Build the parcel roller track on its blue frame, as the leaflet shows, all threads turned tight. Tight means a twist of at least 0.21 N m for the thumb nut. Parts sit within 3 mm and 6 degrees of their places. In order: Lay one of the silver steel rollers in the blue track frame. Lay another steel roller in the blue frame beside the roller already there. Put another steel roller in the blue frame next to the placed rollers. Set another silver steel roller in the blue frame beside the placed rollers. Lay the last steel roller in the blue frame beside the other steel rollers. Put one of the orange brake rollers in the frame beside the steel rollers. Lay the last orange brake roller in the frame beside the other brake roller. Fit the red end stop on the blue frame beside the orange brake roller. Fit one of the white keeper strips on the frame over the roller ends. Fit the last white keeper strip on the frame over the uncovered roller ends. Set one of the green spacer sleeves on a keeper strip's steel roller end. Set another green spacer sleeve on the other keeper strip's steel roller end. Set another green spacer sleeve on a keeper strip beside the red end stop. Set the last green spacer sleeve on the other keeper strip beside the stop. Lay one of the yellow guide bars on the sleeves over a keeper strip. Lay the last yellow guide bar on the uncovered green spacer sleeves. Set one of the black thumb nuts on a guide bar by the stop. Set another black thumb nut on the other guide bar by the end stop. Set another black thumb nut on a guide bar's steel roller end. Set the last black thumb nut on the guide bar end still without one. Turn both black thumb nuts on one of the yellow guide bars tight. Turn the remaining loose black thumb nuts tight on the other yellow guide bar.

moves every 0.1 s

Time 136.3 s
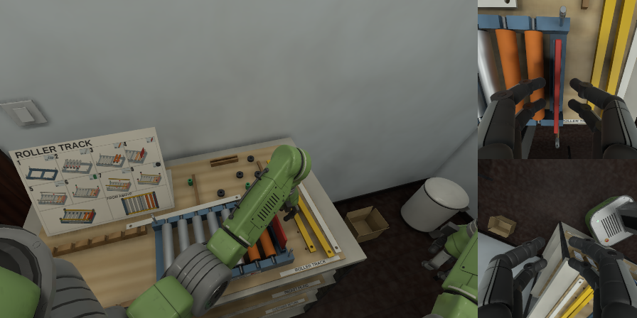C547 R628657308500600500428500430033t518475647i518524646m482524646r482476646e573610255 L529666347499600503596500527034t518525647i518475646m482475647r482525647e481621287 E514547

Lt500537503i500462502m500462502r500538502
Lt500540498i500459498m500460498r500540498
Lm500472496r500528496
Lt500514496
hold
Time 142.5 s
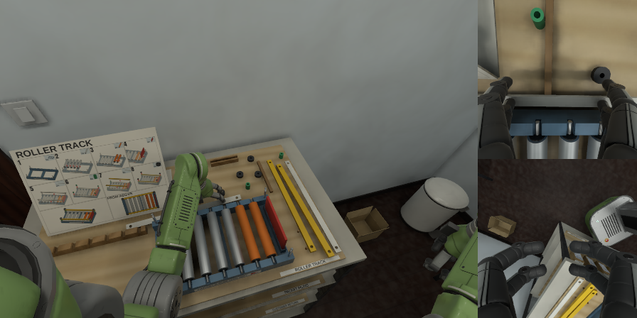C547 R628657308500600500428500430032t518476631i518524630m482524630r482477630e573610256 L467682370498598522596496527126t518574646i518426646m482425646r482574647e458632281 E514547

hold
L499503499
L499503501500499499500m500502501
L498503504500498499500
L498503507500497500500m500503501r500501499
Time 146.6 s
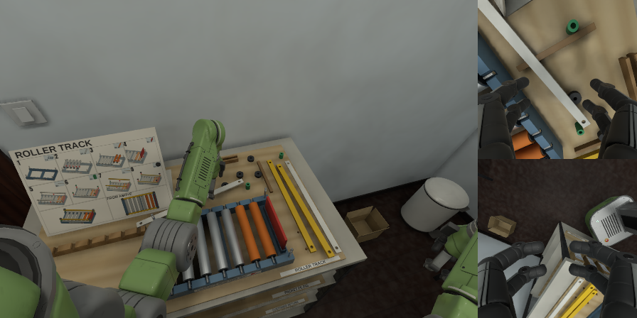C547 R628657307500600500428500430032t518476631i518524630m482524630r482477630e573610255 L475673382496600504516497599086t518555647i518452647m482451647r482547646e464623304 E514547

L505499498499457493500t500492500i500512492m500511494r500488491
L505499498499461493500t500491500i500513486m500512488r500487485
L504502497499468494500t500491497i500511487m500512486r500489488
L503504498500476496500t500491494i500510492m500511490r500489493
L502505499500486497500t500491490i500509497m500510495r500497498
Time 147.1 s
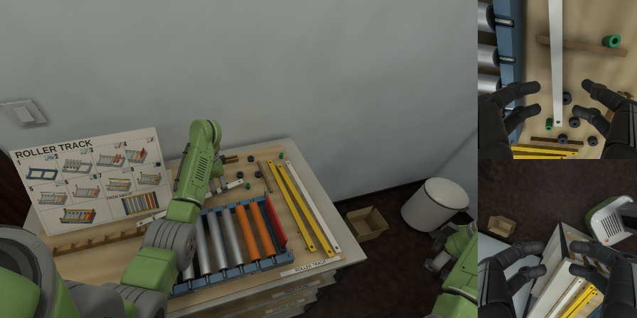C547 R628657307500600500428500430032t518476631i518524630m482524630r482477630e573610255 L478674382504600502461499592056t518542644i518470631m482469632r482529631e463625305 E514547

L501503499500494499500t500488487i500504499m500503498r500496500
Lt500489490i500504500m500504499r500496500
Lt500491494
Lt500494498m500503500
L499499499t500505503i500503499m500503499r500497499
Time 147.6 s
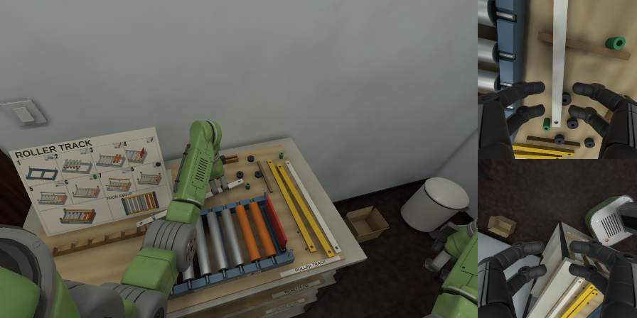C547 R628657307500600500428500430032t518476631i518524630m482524630r482477630e573610255 L479675382504600502456500590034t518526631i518476631m482475631r482524631e463626305 E514547

Lt500497499i500510496m500511496r500490496
Lt500497499i500499500m500501500r500501500
Li500497501m500498501r500503501
hold
hold
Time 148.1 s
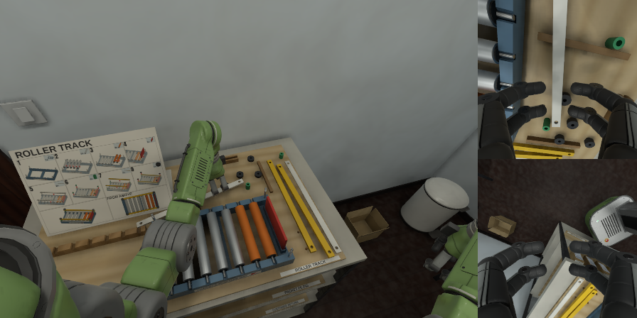C547 R628657307500600500428500430032t518476631i518524630m482524630r482477630e573610255 L479675382504600502456500590031t518524630i518477631m482477630r482523630e463626305 E514547

L500509499500500499500
L500518499
L499521500
L500519500
L500516499
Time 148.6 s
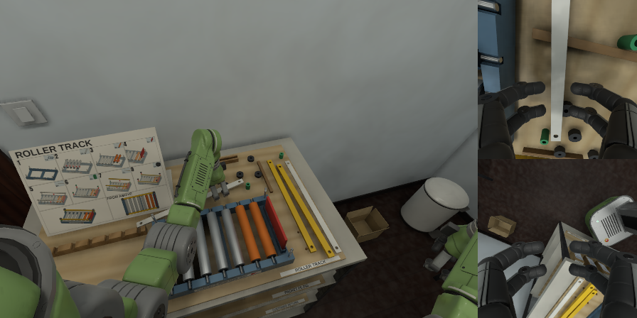C547 R628657307500600500428500430032t518476631i518524630m482524630r482477630e573610255 L479684382505600502456501590032t518524630i518476631m482476630r482524631e463628305 E514547

L500512499501501499500
hold
L499501499
hold
hold
Lt500495500i500505500m500505500r500495500
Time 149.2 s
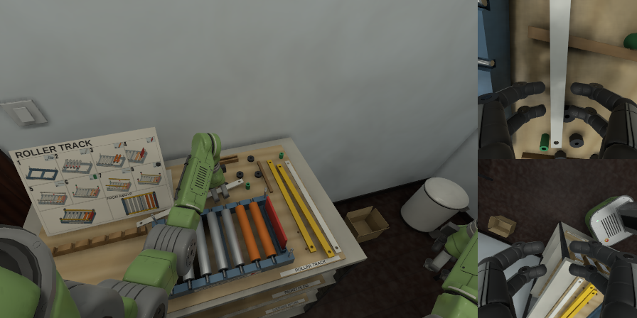C547 R628657307500600500428500430032t518476631i518524630m482524630r482477630e573610255 L479686382506600503457500590032t518524630i518476631m482477630r482524631e462629304 E514547

hold
Lt500495500i500505500m500505500r500495500
Lt500497500i500505500m500505500r500495500
Li500505500m500505500r500495500
Lt500498500i500505500m500505500r500495500
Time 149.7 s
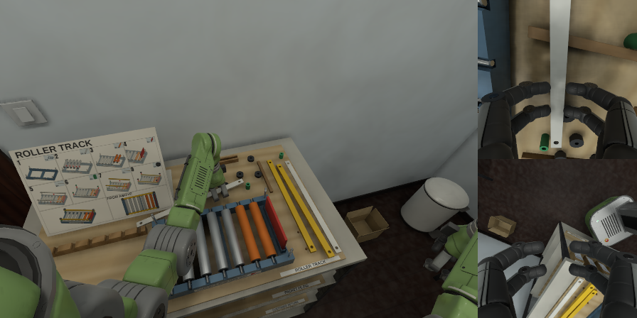C547 R628657307500600500428500430032t518476631i518524630m482524630r482477630e573610255 L479686382506600503457500590018t518518630i518484631m482484631r482516631e462629304 E514547

Lt500497500i500505500m500505500r500495500
Lt500496500i500499500m500505500r500501500
Lt500496500i500499499m500500499
Lt500499499i500504498m500504498r500496498
Lt500498498i500508497m500507496r500492497
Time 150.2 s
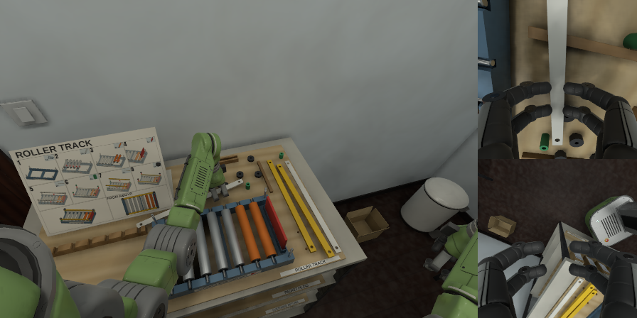C547 R628657307500600500428500430032t518476631i518524630m482524630r482477630e573610255 L479686382506600503457500590014t518515631i518485631m482485631r482516631e463629304 E514547

Li500509496m500508495r500491496
Lt500496497i500509496m500509495
Li500509496r500490495
Lt500495497i500510495m500510494r500489494
Lt500494497i500511495m500511494r500488494
hold
L499495499
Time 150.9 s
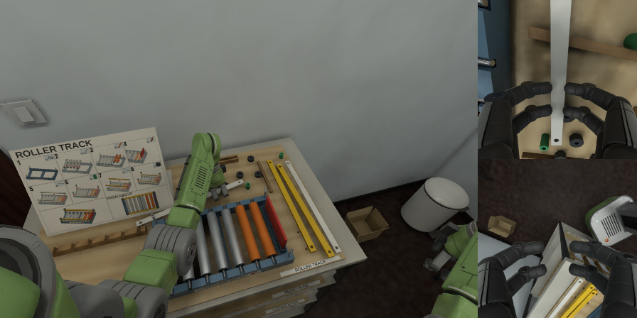C547 R628657307500600500428500430032t518476631i518524630m482524630r482477630e573610255 L479686382506600503457500590014t518516630i518486630m482486631r482516631e462629304 E514547

L499486499
L499475500
L499466500
L499467499
L500475499
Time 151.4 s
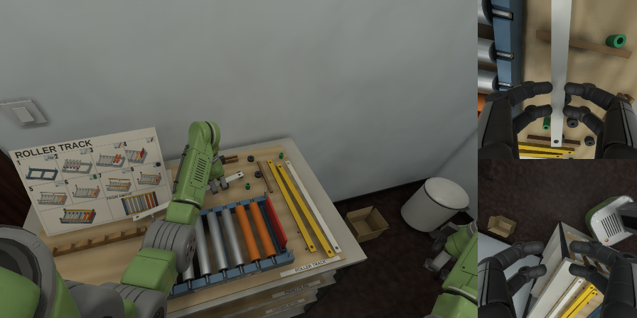C547 R628657307500600500428500430032t518476631i518524630m482524630r482477630e573610255 L479674382506600503457500590014t518516631i518486631m482486631r482516631e463626305 E514547

L500485499
L500493499
L499498499
hold
hold
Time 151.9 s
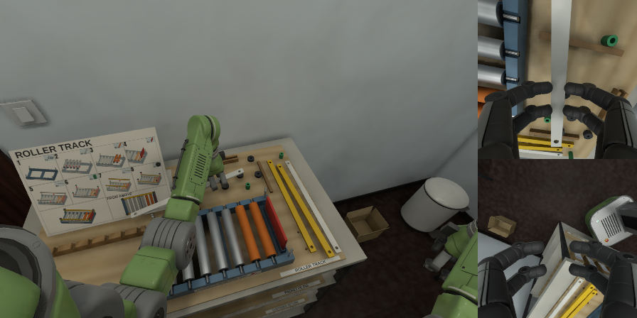C547 R628657307500600500428500430032t518476631i518524630m482524630r482477630e573610255 L479670382506600503457500590014t518516631i518486631m482486631r482516631e463624306 E514547

L512494492499503502500
L526489485499507504500
L536485480499509505500
L538484478498510505500
L532486482498508504500
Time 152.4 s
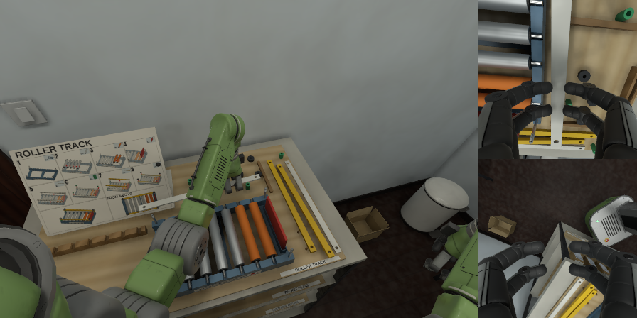C547 R628657307500600500428500430032t518476631i518524630m482524630r482477630e573610255 L494664374499600500469499595014t518516631i518486631m482486631r482516631e469622303 E514547

L521490487499506502500
L510495493499503501500
hold
hold
hold
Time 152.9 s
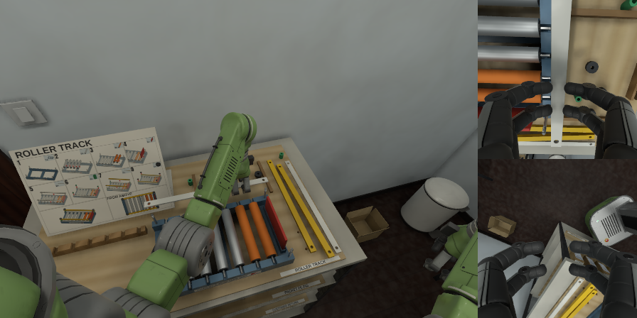C547 R628657307500600500428500430032t518476631i518524630m482524630r482477630e573610255 L498663372498600499473500596014t518516631i518486631m482486631r482516631e472620302 E514547

L501500493500500499500
L503502487501500498500
L503503484501500498500
L502502486
L501501491500500499500
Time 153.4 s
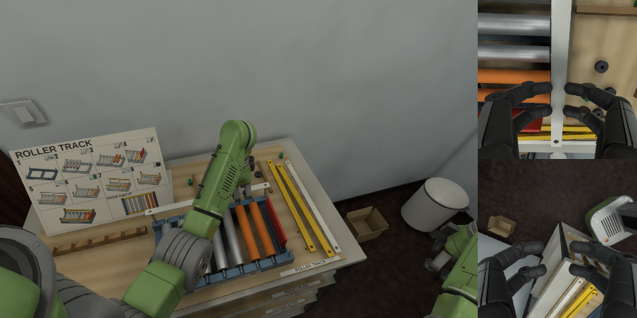C547 R628657307500600500428500430032t518476631i518524630m482524630r482477630e573610255 L499664366500600500473500596014t518516631i518486631m482486631r482516631e471623298 E514547

hold
hold
hold
L500502499
L500504499499500501500
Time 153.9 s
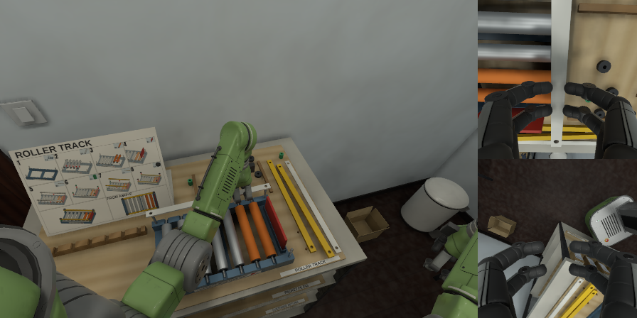C547 R628657307500600500428500430032t518476631i518524630m482524630r482477630e573610255 L500665366501600500473500596014t518516631i518486631m482486631r482516631e471623297 E514547

L499505499
L499504499
L499504499
L499504500
hold
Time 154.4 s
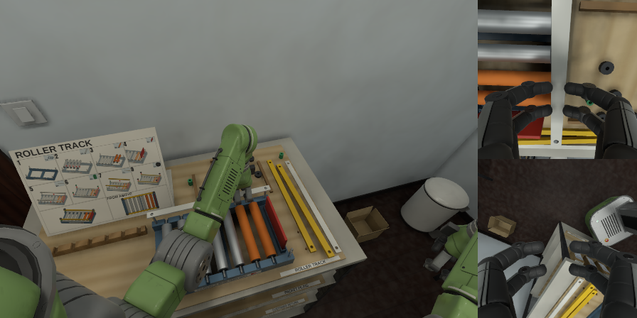C547 R628657307500600500428500430032t518476631i518524630m482524630r482477630e573610255 L500667366500600499473501596014t518516631i518486631m482486631r482516631e471624297 E514547

hold
hold
L499503499
L499507498501500500500
L499508498
L499507498
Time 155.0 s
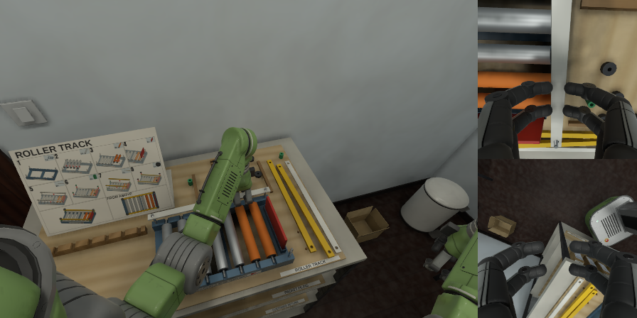C547 R628657307500600500428500430032t518476631i518524630m482524630r482477630e573610255 L500670366500600500473500596014t518516631i518486631m482486631r482516631e471626296 E514547

L499503499
hold
hold
L499509499
L499518499
